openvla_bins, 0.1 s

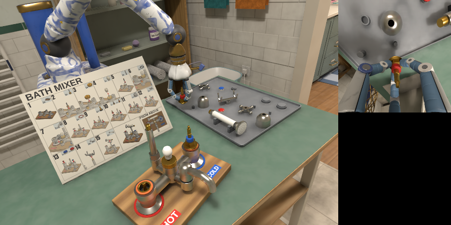R 56 -67 916, 13 85 51, -38 52 -76, 21, tips 0 -16 146, 18 11 146, -16 9 146. Base. Camera 498, -13 -84 -52

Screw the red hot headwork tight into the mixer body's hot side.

125 132 109 128 126 126 11 128 128 128 128 128 128 128 128 128 128 128 128
